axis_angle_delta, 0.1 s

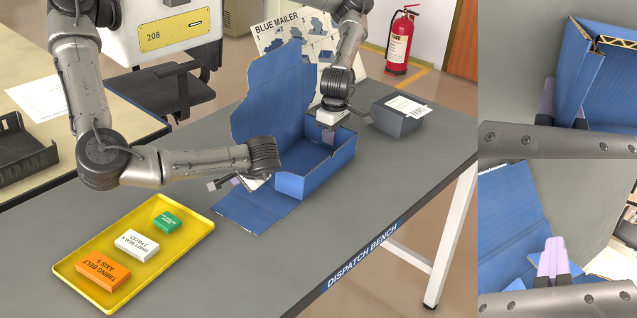R 370 -30 884, -64 12 -76, -77 -19 61, 0. L 362 305 852, 0 0 -100, 19 -98 0, 8. Base. Camera 1162 -639 1648, -65 50 -58, 62 78 -2

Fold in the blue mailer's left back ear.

right position: -0.3 2.9 0.1; rotation: -0.41 -0.85 0.34 2.3
left position: 0.0 0.0 -0.1; rotation: -0.19 0.98 0.01 0.1; gripper: 0.0
base: 0.0 0.0 0.0
